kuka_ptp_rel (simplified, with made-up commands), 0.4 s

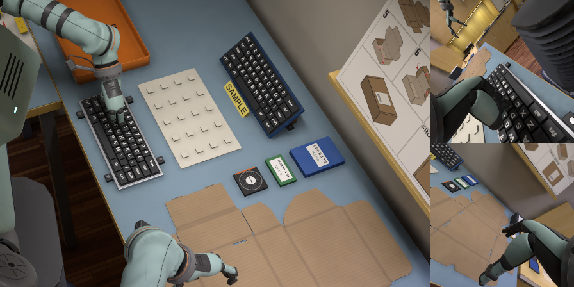R joints 71 96 -38 138 -132 92 -140, 445 -259 203, 0 0 -100, 100 0 0, 81, tips 13 -10 103, 18 89 104, 3 90 105. L joints 14 84 -12 126 122 -66 -29, 372 271 34, 0 0 -100, -18 98 0, 0, tips 18 -37 68, 15 -40 104, 5 -37 63. Torso joints 162. Base. Camera 238 -795 1393, 21 56 -80, 96 -26 7

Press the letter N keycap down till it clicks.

R: PTP_REL {A1 0.11, A2 -0.01, A3 0.03, A4 0.11, A5 -0.02, A6 0.15, A7 0.04}
L: PTP_REL {A1 8.64, A2 -5.88, A3 -9.55, A4 3.77, A5 -10.77, A6 -0.14, A7 11.23}
